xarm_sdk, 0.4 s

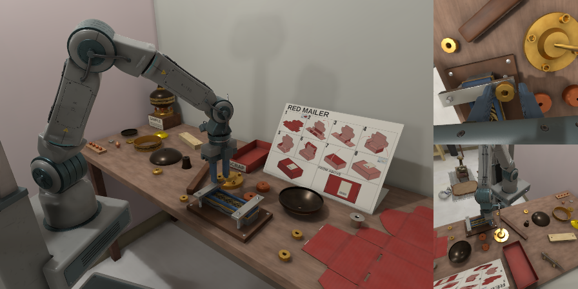R 269 -417 84, 0 1 -100, 85 -53 -1, 38. Base. Camera -451 -653 528, 87 29 -40, 31 -95 -3
arm.set_servo_cartesian([269.5, -416.6, 83.6, -179.6, -0.3, 58.1])
arm.set_gripper_position(290)
base.move(0.0, 0.0, 0.0)

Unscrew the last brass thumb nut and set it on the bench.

arm.set_servo_cartesian([269.0, -416.1, 83.4, -179.5, 0.3, 9.7])
